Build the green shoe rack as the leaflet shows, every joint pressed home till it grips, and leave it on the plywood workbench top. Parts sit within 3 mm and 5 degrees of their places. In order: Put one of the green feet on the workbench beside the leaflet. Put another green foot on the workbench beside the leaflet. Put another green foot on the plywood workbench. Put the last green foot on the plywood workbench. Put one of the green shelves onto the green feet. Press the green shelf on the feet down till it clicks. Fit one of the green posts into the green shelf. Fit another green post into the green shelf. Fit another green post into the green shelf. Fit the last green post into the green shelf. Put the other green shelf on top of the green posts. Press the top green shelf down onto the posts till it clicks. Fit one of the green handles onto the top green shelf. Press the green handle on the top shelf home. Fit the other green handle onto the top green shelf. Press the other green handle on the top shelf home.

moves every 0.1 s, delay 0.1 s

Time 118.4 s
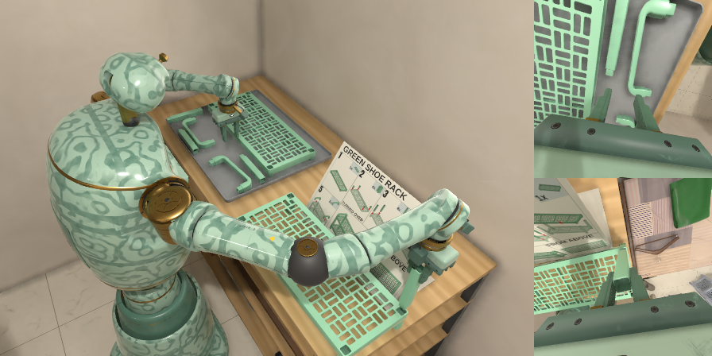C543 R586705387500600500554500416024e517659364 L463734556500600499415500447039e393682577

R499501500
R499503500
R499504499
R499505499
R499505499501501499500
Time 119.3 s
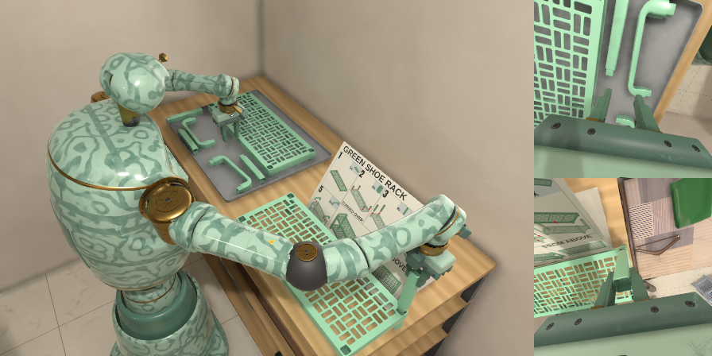C543 R585709387501600500553500415024e517661363 L463734555500600499415500447039e393682577

R500505500
R499505500
R499505500
R499505499
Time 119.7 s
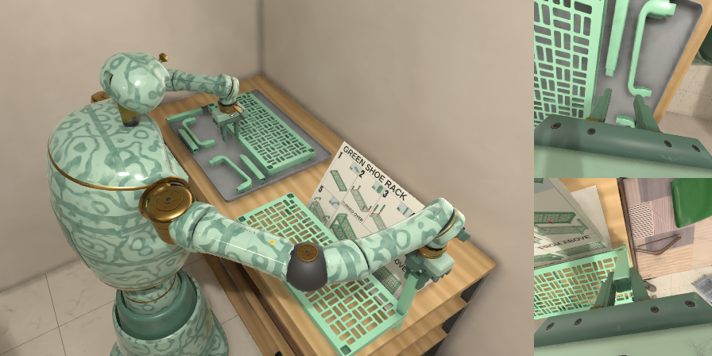C543 R586712387500600500553500415024e517661363 L463734556500600499415500447039e393682577

R500505499
R500505500
R500504500
R499502500
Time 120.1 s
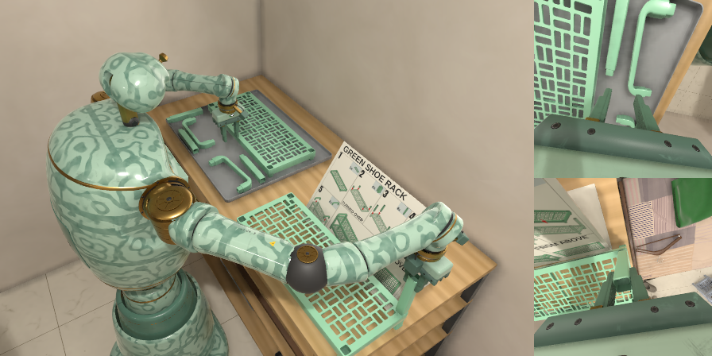C543 R586714387500600500553500415024e517662363 L463734555500600499415500447039e393682577

hold
hold
hold
R500502500
R500504500
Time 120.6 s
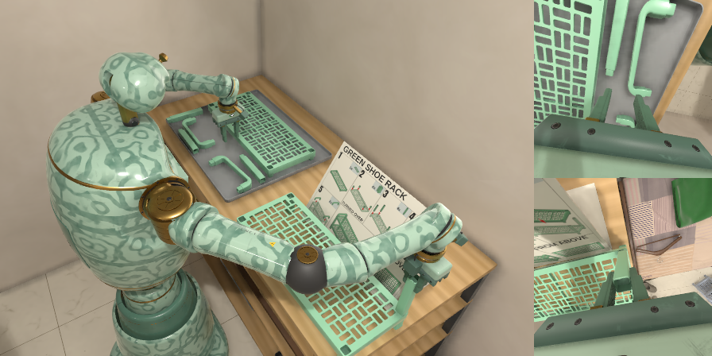C543 R585715387500600500553500415024e517663362 L463734556500600499415500447039e393682577

R499506500
R500509500
R500512499
R500513499
